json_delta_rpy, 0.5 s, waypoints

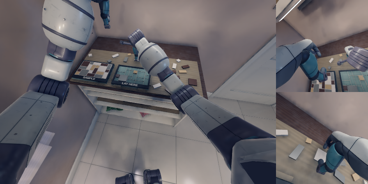R 920 -125 38, -1 -1 -100, 93 -36 0, 32, tips 23 22 137, 24 95 138, 9 54 92. L 837 48 336, 0 0 -100, -100 0 0, 33, tips 23 -22 138, 24 -95 140, 9 -54 93. Base. Camera 199 -11 615, 54 -9 -84, -16 -99 0

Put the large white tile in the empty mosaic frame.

{"right": {"position": {"x": -0.2, "y": -1.2, "z": -19.3}, "thumb": {"thumb_x": 0.4, "thumb_y": 0.4, "thumb_z": -0.8}, "index": {"index_x": -0.4, "index_y": -0.1, "index_z": 0.0}, "middle": {"middle_x": 0.0, "middle_y": 0.1, "middle_z": -0.3}}, "left": {"position": {"x": 0.3, "y": 0.1, "z": -0.4}, "grip": 0.28, "thumb": {"thumb_x": -0.2, "thumb_y": -0.1, "thumb_z": -0.2}, "index": {"index_x": 0.0, "index_y": 0.4, "index_z": 0.0}, "middle": {"middle_x": 0.0, "middle_y": 0.0, "middle_z": 0.1}}, "base": {"forward": 0.1, "left": 0.0, "turn_left": 0.0}}
